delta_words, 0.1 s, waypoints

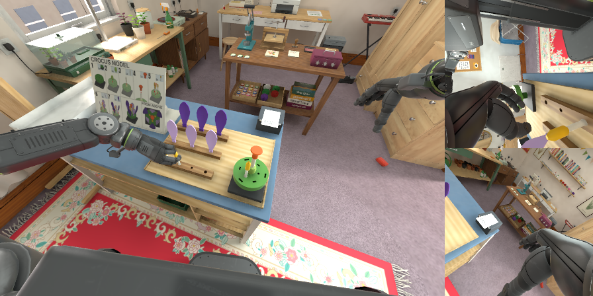R 357 257 308, 0 100 0, 12 0 99, 81, tips 13 -10 103, 18 89 104, 3 90 105, -11 90 102, -24 88 86. L -165 437 315, 51 71 49, -69 0 72, 26, tips 12 -20 105, 20 -58 106, 5 -59 106, -8 -34 56, -18 -33 50. Base. Head 7 52. Camera 589, 0 79 62, 100 0 0

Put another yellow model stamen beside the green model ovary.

R right 0 tipaway 0 L left 29 down 11 away 12 tipaway 0 open 1t500500500i500500500m500500500r500500500l500500499 B500499500 E499500
